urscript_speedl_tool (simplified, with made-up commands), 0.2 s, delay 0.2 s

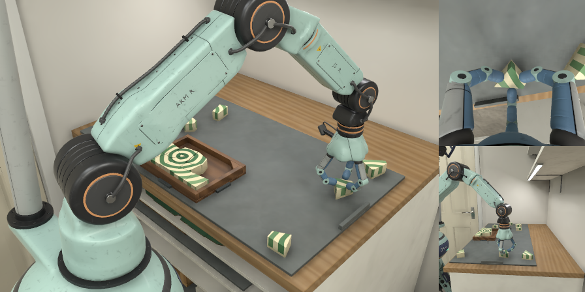R 290 676 909, 1 100 0, 100 -1 0, 29, tips 0 -23 132, 19 11 132, -19 11 132. Base. Camera 1592, -1 52 85, 100 3 0

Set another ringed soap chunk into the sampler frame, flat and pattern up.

speedl(in_tool([0.000, 0.000, -0.060, 0.00, 0.00, 0.00]), a=5)
rq_move(229)
set_thumb([0.000, 0.006, -0.003])
set_index([-0.010, -0.008, -0.007])
set_middle([0.008, -0.005, -0.004])
set_base([0.000, 0.000, 0.00])
